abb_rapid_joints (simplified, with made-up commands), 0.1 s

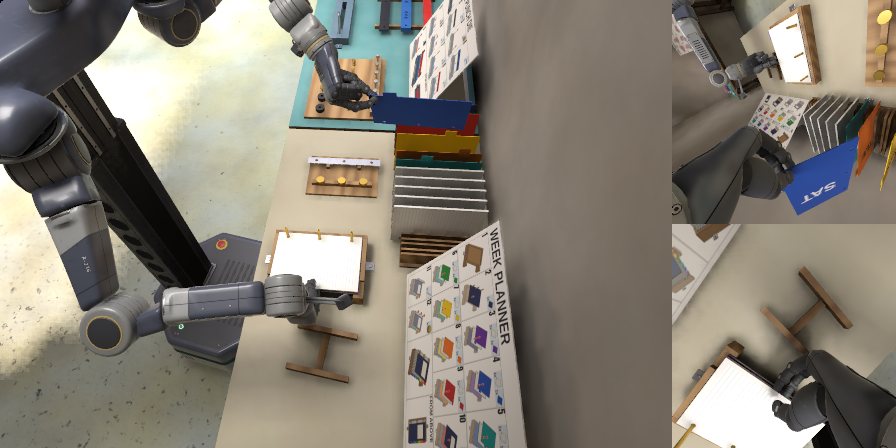R joints 48 50 -73 75 66 -89 100, 492 -164 68, -15 82 -55, 10 -54 -83, 10, tips 15 33 124, 24 58 125, 5 58 126, -10 43 56, -22 42 51. L joints 64 101 -88 117 68 -38 -59, 539 173 344, 92 17 -37, 2 90 45, 0, tips 15 -41 124, 24 -53 125, 4 -51 125, -10 -43 56, -22 -41 51. Torso joints 628. Base. Camera 694 -528 956, -19 52 -84, 96 28 -5
T_ROB_R: MoveAbsJ [47.8,49.6,-72.8,74.9,65.9,-89.3,99.9], v10, fine, tool0;
T_ROB_R: g_MoveTo 10.4;
T_ROB_R: Set_thumb [14.8,33.0,123.9];
T_ROB_R: Set_index [24.3,58.3,124.9];
T_ROB_R: Set_middle [4.6,58.4,125.7];
T_ROB_R: Set_ring [-10.1,43.2,56.0];
T_ROB_R: Set_little [-21.8,41.6,50.5];
T_ROB_L: MoveAbsJ [64.2,100.6,-87.8,117.3,67.8,-38.1,-59.1], v10, fine, tool0;
T_ROB_L: g_MoveTo 0.0;
T_ROB_L: Set_thumb [15.0,-41.5,123.7];
T_ROB_L: Set_index [23.9,-52.6,124.8];
T_ROB_L: Set_middle [4.3,-51.3,125.0];
T_ROB_L: Set_ring [-10.2,-43.0,55.6];
T_ROB_L: Set_little [-21.9,-41.4,50.6];
Set_torso [628.1];
Set_base [0.0,0.0,0.0];

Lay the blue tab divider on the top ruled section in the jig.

T_ROB_R: MoveAbsJ [49.3,51.0,-71.7,74.1,67.4,-90.7,98.0], v150, fine, tool0;
T_ROB_R: g_MoveTo 28.7;
T_ROB_R: Set_thumb [14.8,25.0,124.0];
T_ROB_R: Set_index [24.4,68.7,125.3];
T_ROB_R: Set_middle [5.1,69.4,124.9];
T_ROB_R: Set_ring [-10.1,41.2,62.0];
T_ROB_R: Set_little [-21.8,39.6,55.5];
T_ROB_L: MoveAbsJ [57.6,99.4,-84.9,119.3,63.3,-48.0,-58.0], v300, fine, tool0;
T_ROB_L: Set_thumb [18.0,-70.4,108.8];
T_ROB_L: Set_index [21.0,-41.3,119.8];
T_ROB_L: Set_middle [5.1,-38.0,116.9];
T_ROB_L: Set_ring [-10.6,-42.5,56.1];
T_ROB_L: Set_little [-21.2,-40.6,51.4];
Set_base [0.0,0.1,0.0];
